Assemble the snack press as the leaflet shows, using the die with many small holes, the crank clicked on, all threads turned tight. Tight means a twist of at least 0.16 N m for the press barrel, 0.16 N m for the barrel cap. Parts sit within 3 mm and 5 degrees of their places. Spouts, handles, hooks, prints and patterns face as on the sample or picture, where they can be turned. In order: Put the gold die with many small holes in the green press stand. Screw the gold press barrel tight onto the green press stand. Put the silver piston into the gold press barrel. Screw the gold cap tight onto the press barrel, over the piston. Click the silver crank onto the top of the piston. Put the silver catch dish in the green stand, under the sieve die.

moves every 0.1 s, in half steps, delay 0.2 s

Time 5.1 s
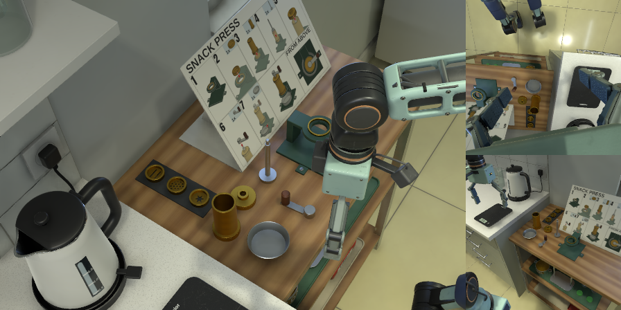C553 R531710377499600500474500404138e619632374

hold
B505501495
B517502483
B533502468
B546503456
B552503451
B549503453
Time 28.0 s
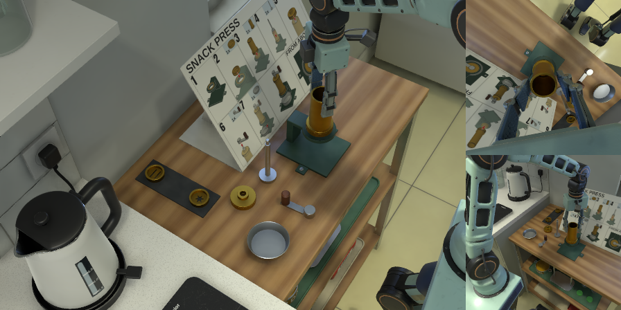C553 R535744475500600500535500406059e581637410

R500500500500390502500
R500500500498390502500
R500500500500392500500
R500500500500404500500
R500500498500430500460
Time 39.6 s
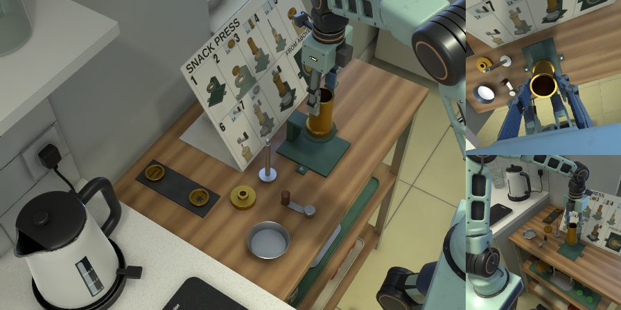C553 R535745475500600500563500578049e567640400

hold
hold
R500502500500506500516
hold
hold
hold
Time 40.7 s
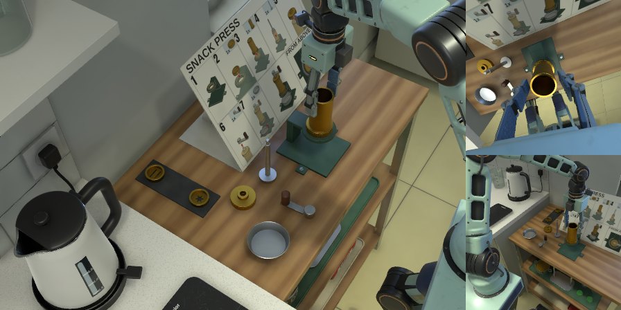C553 R535744474500600500565500576066e567640400

R478452487500472500500
R462470477500448500500
R449488470500426498500
R448500468498414498500
R444514467498408500500
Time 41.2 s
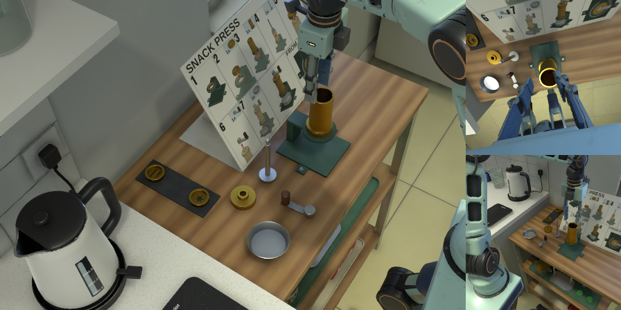C553 R529732471500600500542500591039e571638397

R442528465500408502500
R442536465500408502500
R446538465500410502500
R448542468498414500500
R453544471500426500500
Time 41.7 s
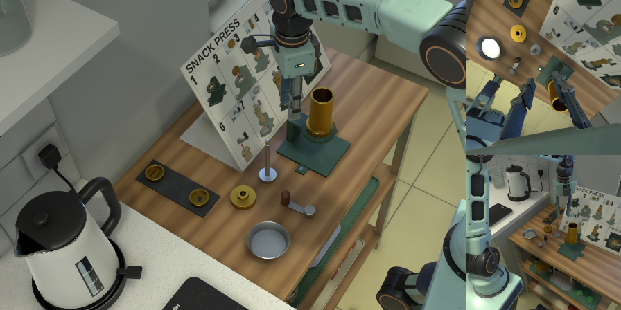C553 R515737462500600500466500594039e568639398

R466536480500452502500
R482526488500478502500
R493514496500492502500
hold
R502500500
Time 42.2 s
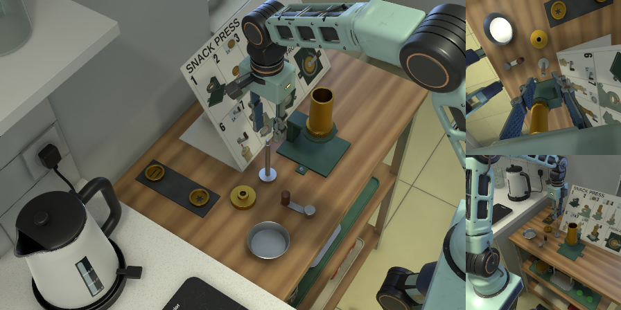C553 R505747456500600500421500562039e562642399

hold
R500502500
R500514500
R502528498
R502544500
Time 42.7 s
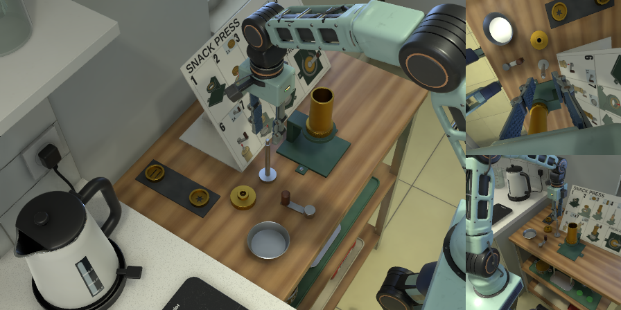C553 R505748456500600500421500561039e562643400

R500552500
R500542500
R500526500
R500510498500500500500
hold
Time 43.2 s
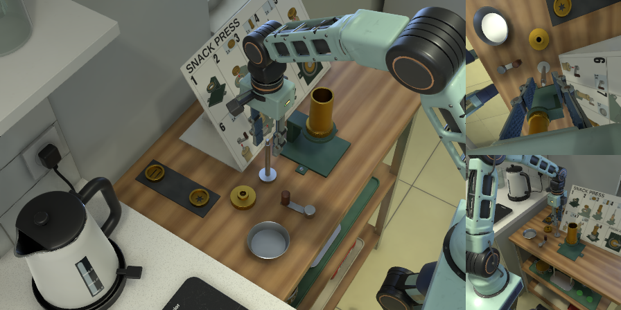C553 R505758456500600500421500561040e558645401

R500500500500500500460
hold
hold
hold
hold
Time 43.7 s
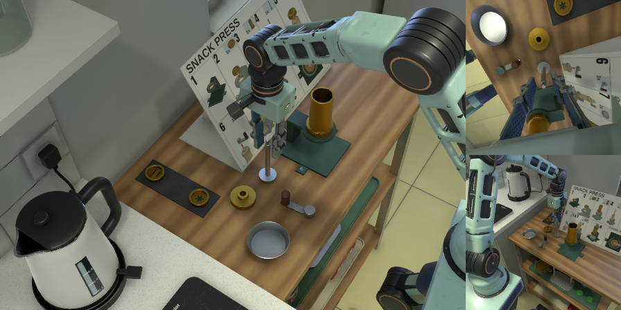C553 R505760456500600500421500561031e558645401

hold
hold
hold
hold
hold
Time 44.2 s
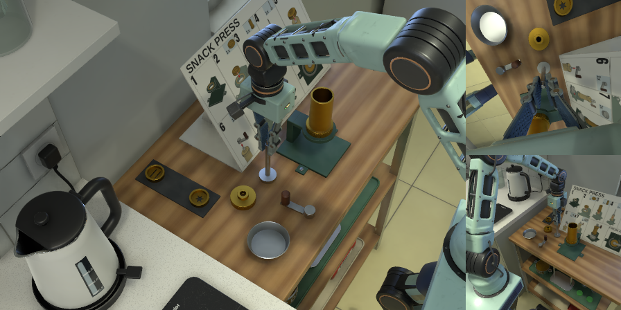C553 R505760456500600500421500561011e558645401

R500488500
R502472502500496500500
R506446510500482500500
R513422517500464500500
R519408525500440502500
R524400530500420500500
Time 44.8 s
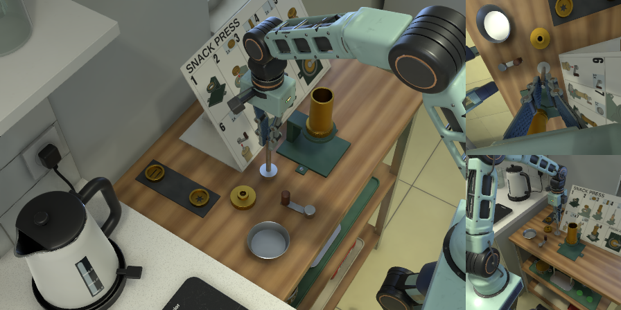C553 R505754456500600500417500556011e560644401

R527396533500410500500
R526396532500410500500
R529398535500410500500
R533404536500412500500
R540420533498428500500
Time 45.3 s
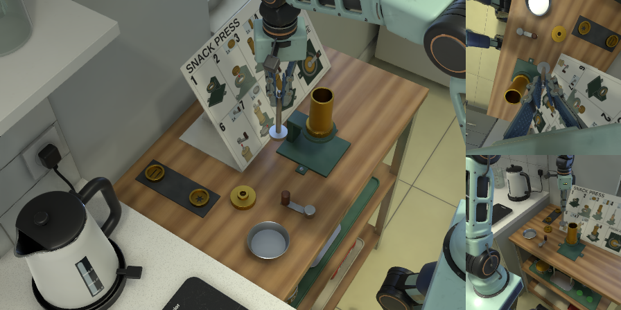C553 R512727464500600500401500488011e572639403

R542438532500448500500
R537464525500472500500
R529484517500490500500
R515496507
hold
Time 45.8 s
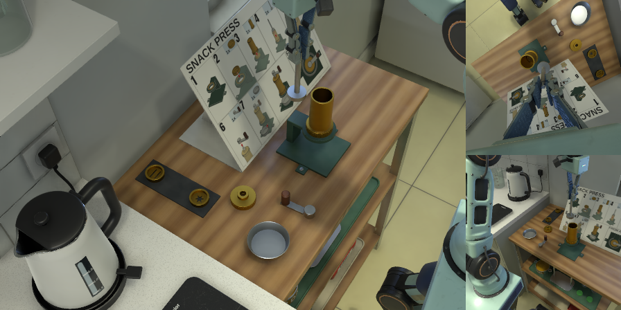C553 R522708473500600500423500436011e578637405

hold
hold
R514498501
R530500503
R547502502
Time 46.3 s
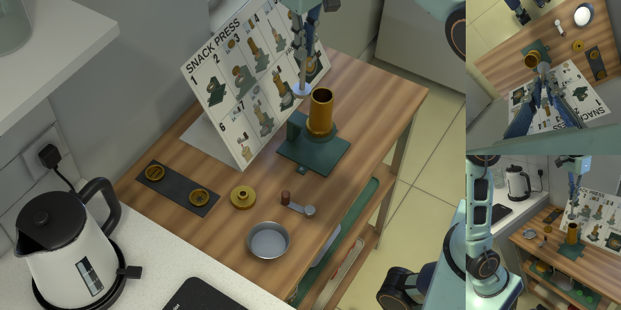C553 R524707474500600500424500435011e578637405

R551506501
R537510500
R520516500
R506516501
R502512500
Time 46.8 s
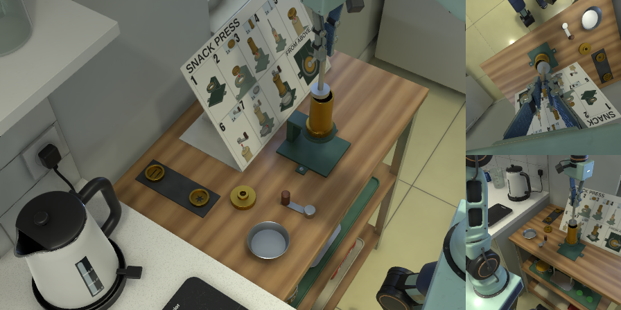C553 R535709474500600500424500435011e584635402

R500506500
hold
hold
R500510500
R500524500
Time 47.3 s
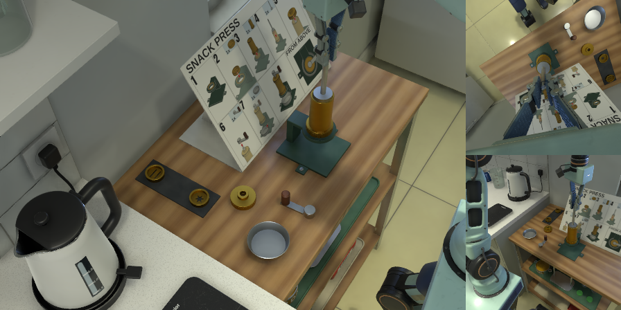C553 R535712475500600500424500435011e584635402

R500540498
R500554498
R500562498
R500562500
R500556500
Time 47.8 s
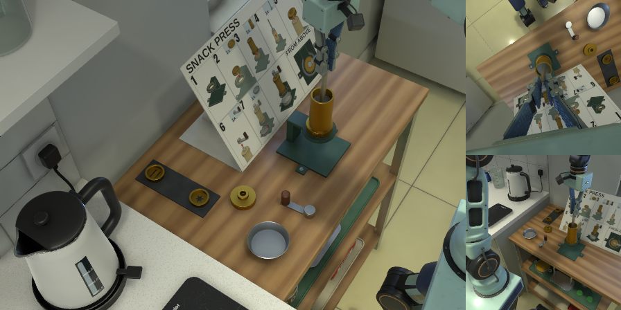C553 R535721474500600500424500435011e583635403

R502546500
R502530500
R500514498
R500504498
hold
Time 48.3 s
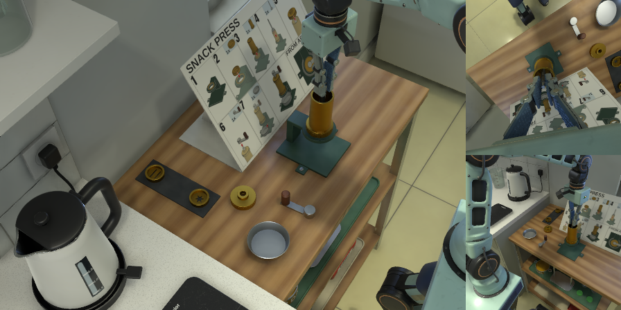C553 R536735475500600500424500435011e581636405

R500500500
hold
R500502500500498500523
hold
R500502500500500500500
R500500500
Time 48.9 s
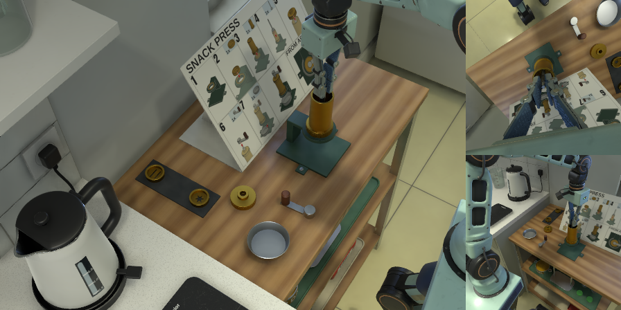C553 R535735474500600500424500435013e581636405

hold
hold
R500498500
R500486500
R500470500
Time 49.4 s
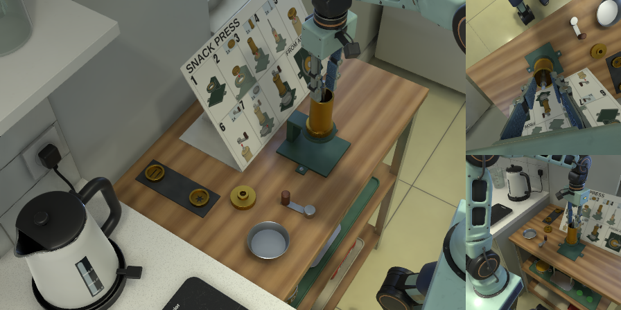C553 R535735474500600500424500435034e581636405

R500448500
R496438501500498500540
R485454503500488500540
R469484503500472500540
R452518493498450500536
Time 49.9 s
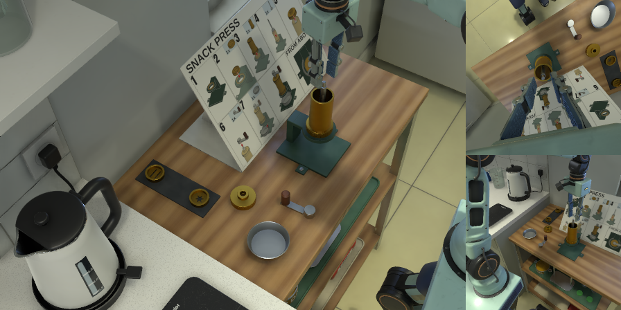C553 R534723475500600500427500432042e583635404

R441546479500434500500
R435566461500424500500
R434576446500420500500
R434580440500418502500
R434580440500420502500
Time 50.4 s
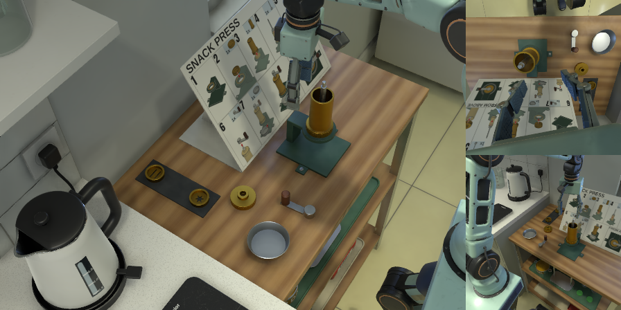C553 R520734469501600500472500404078e577638406

R436580438500422502500
R436582438500422502500e456522506
R437580441500422500500
R437578443500426500500
R444574448500440502500
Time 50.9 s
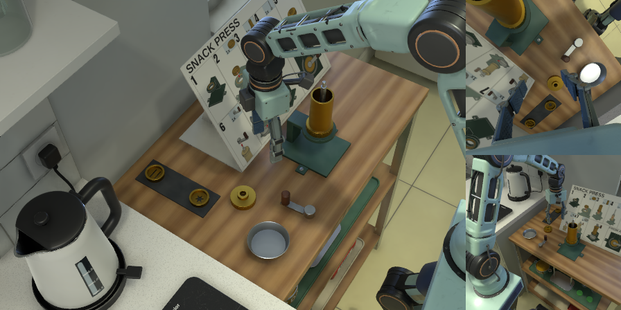C553 R502756452501600500546499411078e567642409

R453572455500454502500
R472554471500476502500
R489536487500490502500
R499516496
hold
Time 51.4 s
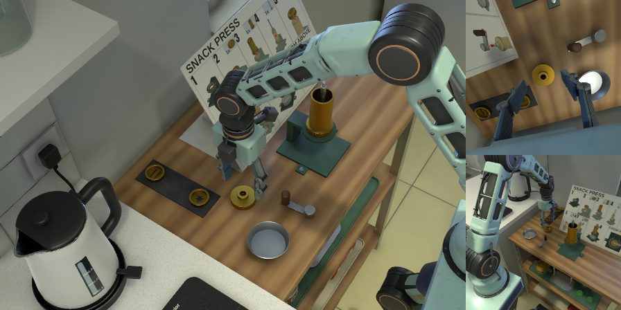C553 R490774441501600500579499439078e554651412

hold
R500500502
hold
R500506500
R500514500
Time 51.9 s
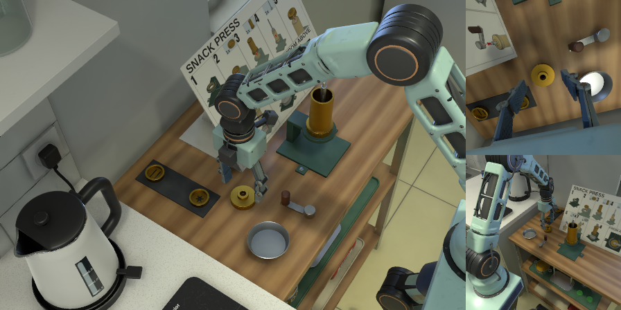C553 R490776440500600500579500439078e553652412

R500526502
R500538502
R500538500
R500526500
R500512500
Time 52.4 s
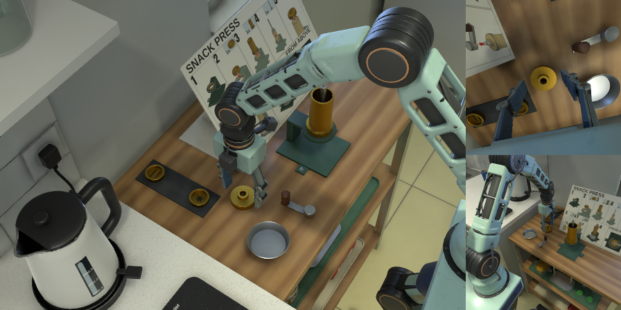C553 R490782441500600500579499439078e551654414

R500504500
hold
R500500500500502500460
R500500500500502500460
R500500500500500500460
R498500500500498500460
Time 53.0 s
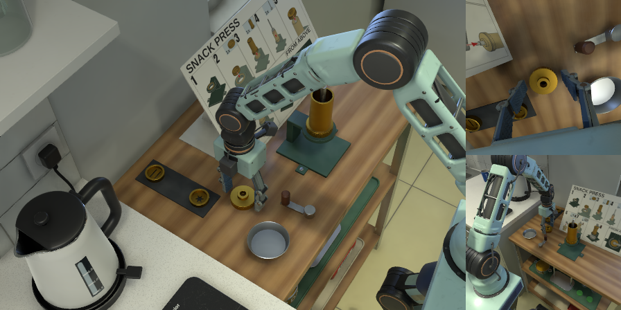C553 R490785441500600500579500439078e549656414

R500500500500500500460
R500500500500500500490
R500500500500500500490
R500500500500500500490
hold
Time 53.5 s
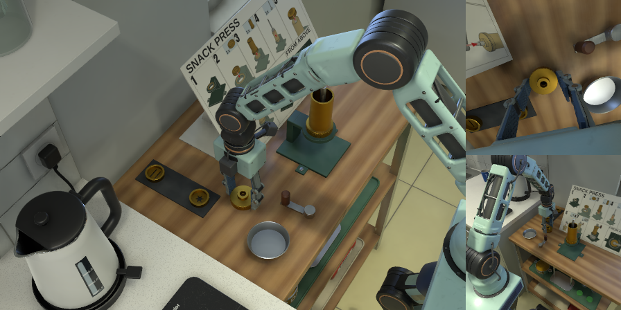C553 R490785441500600500579500439058e549656414

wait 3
R500486500
R503470503500498500500
R516446512500490500500
R530424521500478500500
R541410530500464500500
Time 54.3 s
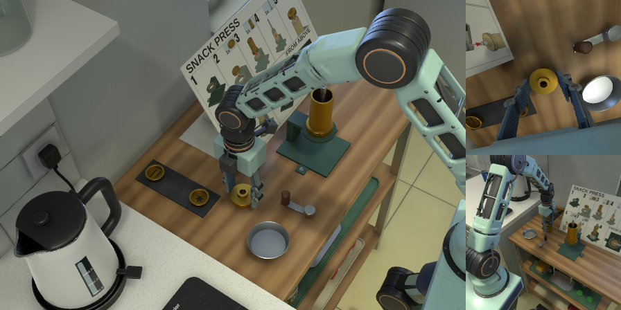C553 R490782441500600500579500439058e551654414

R548404533500454500500
R551402536498450500500
R551402536498448500500
R551406538500448500500
R553404539500448500500
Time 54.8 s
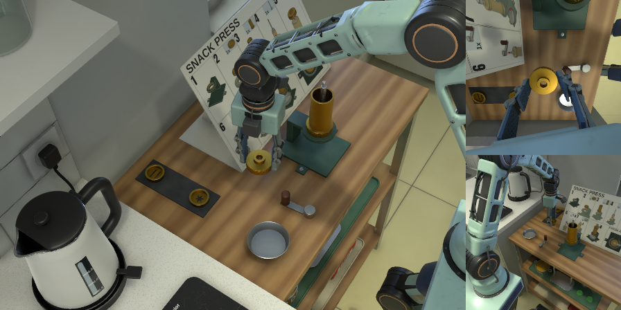C553 R503756450500600500597500475058e571641412

R553406539500450498500
R552410540500452498500
R552424542500464500500
R550440542500476500500
R540460533500488498500
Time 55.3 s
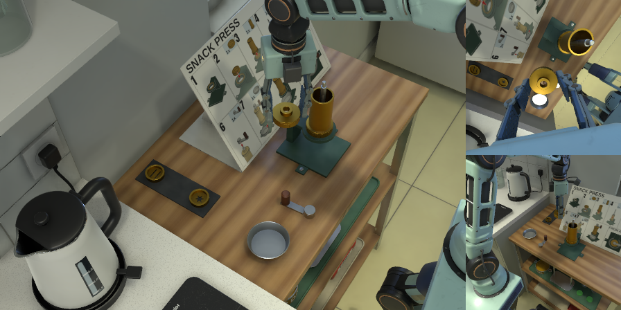C553 R517730460499600500598500521058e585636407

R526480522500496498500
R512492511
R503498503500500500500
hold
hold
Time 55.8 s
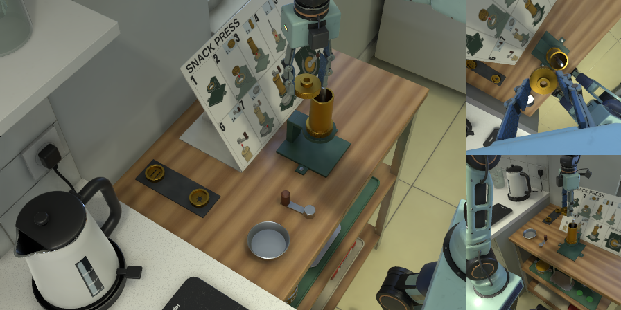C553 R525723467500600500596500529058e587635407

R510498508
R524500520
R539502529
R545506535
R535520526
R519536515
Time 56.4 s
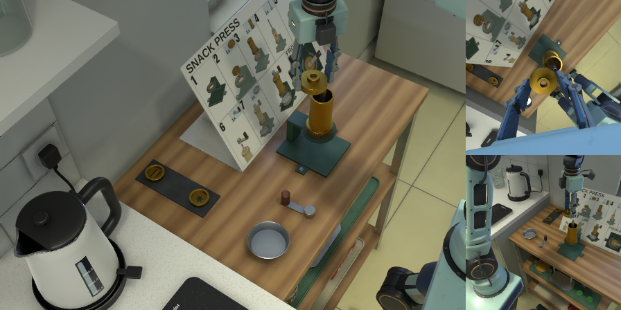C553 R531723472500600500596500529058e589635407

R505540503
R502534500
R500524500
R500514500
R500506500
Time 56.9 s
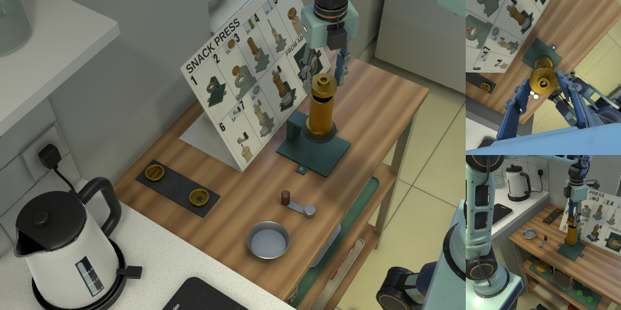C553 R535731475500600500596500529058e588636409

hold
hold
R500506500
R500514500
R500520500
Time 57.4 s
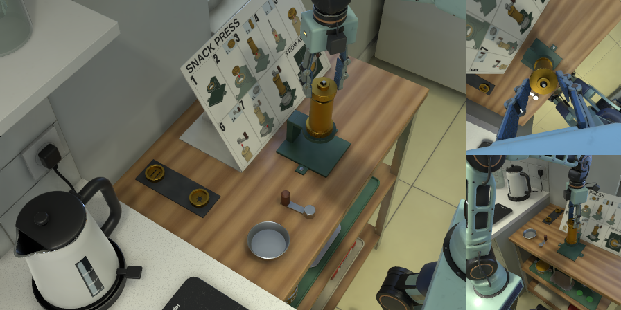C553 R535734475500600500596500529058e588636410

R500518500
R500514498
R500510500500504500500
R500506500500530500500
R500506500500562500500
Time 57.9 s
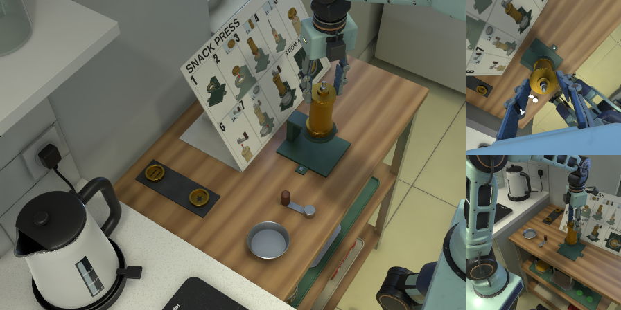C553 R535738475500600500596500529058e587637411

R500506500500588500500
R500506500500604500500
R500506500500610500500
R500506500500610500500
R500506500500612500500
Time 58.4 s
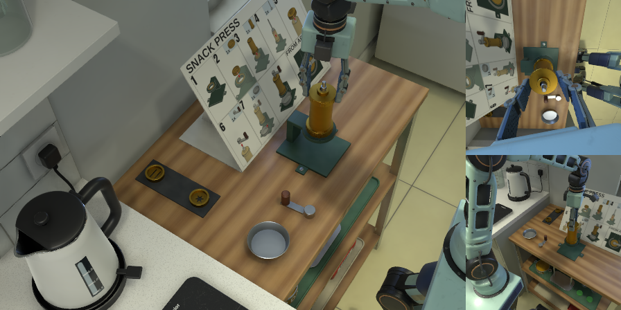C553 R535738475500600500591500459058e586637410

R500506500500612500500
R500506500500610500500
R500506500500610500500
R500506500500612500500
R500506500500612500500
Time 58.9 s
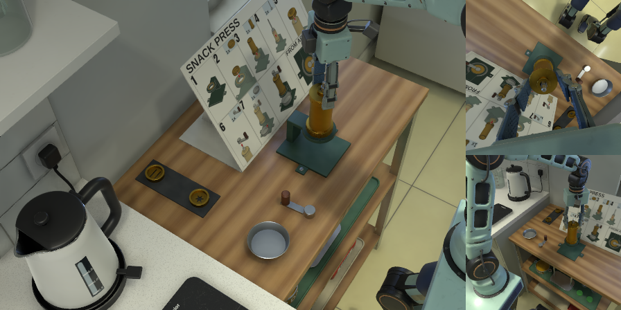C553 R536738474500600500510500401058e584637409

R500506500500610498500
R500506500500610498500
R500506500500612500500
R500506500500614500500
R500506500500612498500
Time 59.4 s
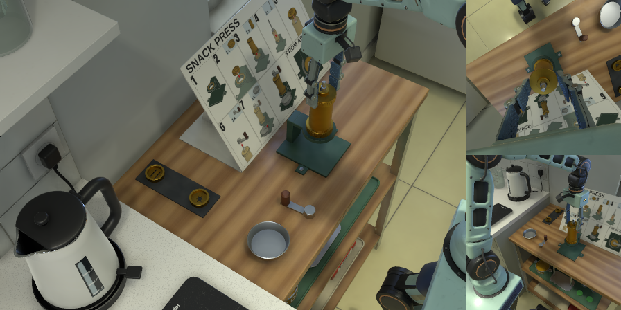C553 R535738474500600500420500440058e582637407

R500506500500612498500
R500506500500612500500
R500506500498614500500
R500506500498612500500
R500504500500610498500
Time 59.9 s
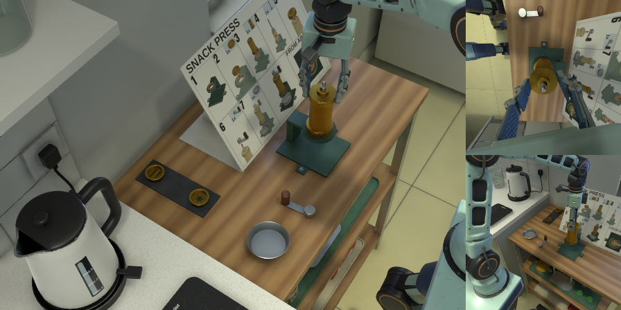C553 R535738474499600500408499540058e580637405

R500504500500610498500
R500504500498612500500
R500504500498612500500
R500504500498608500500
R500504500498596500500
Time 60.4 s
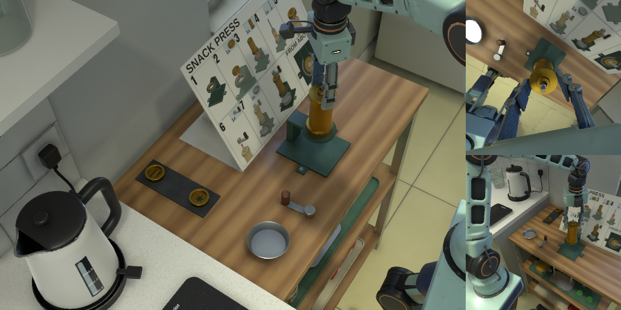C553 R535738474499600500488499599058e577637404

R500504500498578500500
R500504500498546500500
hold
hold
hold
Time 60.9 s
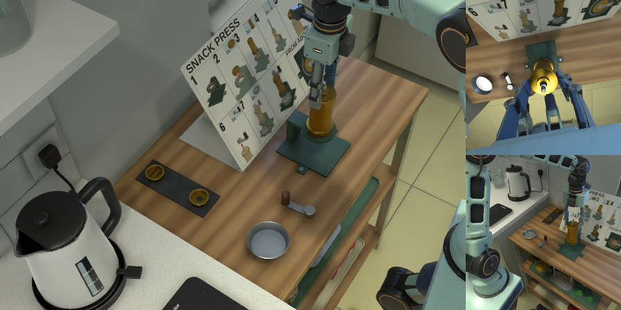C553 R535738474500600501552500585058e575638402

R500506500498470500510
R500506500498436500500
R500506500498412500500
R500500498500396500500
R500498498500392500500
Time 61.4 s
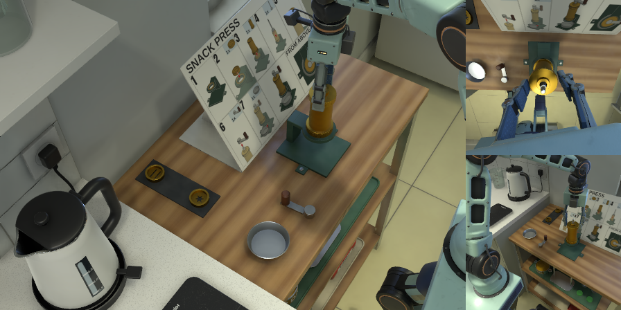C553 R535739475500600500523500597068e575638403

R500500500500390500500
R500500502498390500500
R500500500498390500500
R498500500500390502500
R500500500500390502500
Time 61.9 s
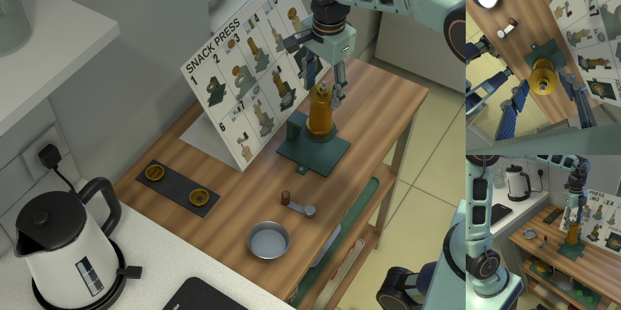C553 R535739474500600500429500570068e578637405

R502500500500390500500
R500500500500388500500
R498500498500388500500
R500500498500388500500
R500500500498392500500
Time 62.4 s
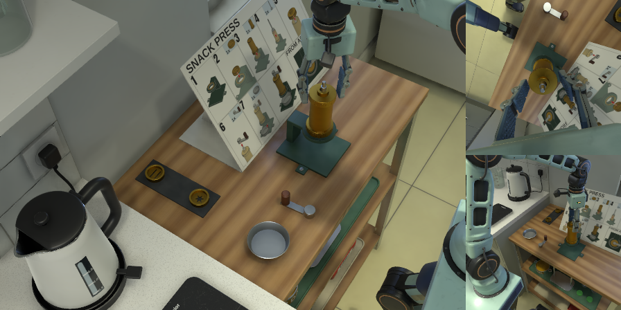C553 R535739474500600500404500473068e580637406

R500500500498390500500
R500502500500390500500
R500500500500390502500
R500500500500392502500
R500500500500390500500
